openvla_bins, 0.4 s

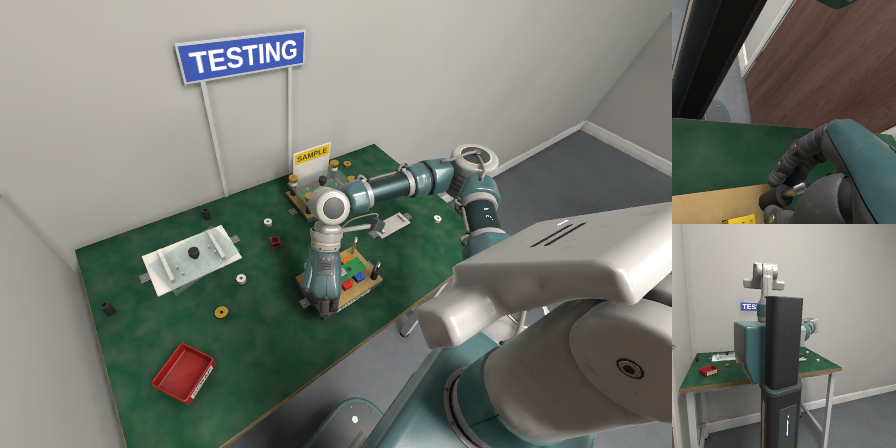R -19 171 683, -10 66 74, 1 75 -66, 15, tips 14 30 124, 24 59 125, 6 62 125, -10 43 56, -22 41 51. Base. Camera 1460, 12 -66 -75

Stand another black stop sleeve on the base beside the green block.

129 103 99 127 134 135 78 128 124 128 128 135 128 128 133 128 128 126 134 128 126 133 128 128 128
